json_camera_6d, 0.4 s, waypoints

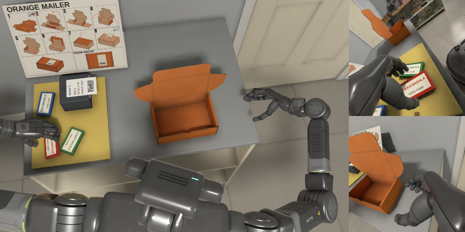R 278 -28 1231, -77 44 46, -27 -88 40, 70, tips 15 4 124, 21 90 125, 4 89 125, -13 90 122, -28 92 108. L -466 93 1240, 19 40 90, -96 27 8, 70, tips 15 -4 125, 21 -89 126, 4 -89 126, -13 -90 122, -28 -92 108. Base. Camera 2048, 2 -42 -91
{"right": {"position": [0.278, -0.028, 1.231], "rotation": [-0.576, -0.183, -0.797, -0.269, -0.878, 0.396], "gripper": 0.070, "thumb": [0.015, 0.004, 0.124], "index": [0.021, 0.090, 0.125], "middle": [0.004, 0.089, 0.125], "ring": [-0.013, 0.090, 0.122], "little": [-0.028, 0.092, 0.108]}, "left": {"position": [-0.466, 0.093, 1.240], "rotation": [0.211, 0.876, -0.433, -0.959, 0.272, 0.084], "gripper": 0.070, "thumb": [0.015, -0.004, 0.125], "index": [0.021, -0.089, 0.126], "middle": [0.004, -0.089, 0.126], "ring": [-0.013, -0.090, 0.122], "little": [-0.028, -0.092, 0.108]}, "base": [0.000, 0.000, 0.000]}

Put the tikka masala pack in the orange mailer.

{"right": {"position": [0.278, -0.028, 1.231], "rotation": [-0.576, -0.183, -0.797, -0.269, -0.878, 0.395], "gripper": 0.070, "thumb": [0.015, 0.004, 0.124], "index": [0.021, 0.090, 0.125], "middle": [0.004, 0.089, 0.125], "ring": [-0.013, 0.090, 0.122], "little": [-0.028, 0.092, 0.108]}, "left": {"position": [-0.459, 0.106, 1.274], "rotation": [0.207, 0.877, -0.433, -0.959, 0.269, 0.085], "gripper": 0.071, "thumb": [0.015, -0.004, 0.125], "index": [0.021, -0.089, 0.126], "middle": [0.004, -0.090, 0.126], "ring": [-0.013, -0.090, 0.122], "little": [-0.028, -0.091, 0.108]}, "base": [0.000, 0.000, 0.000]}
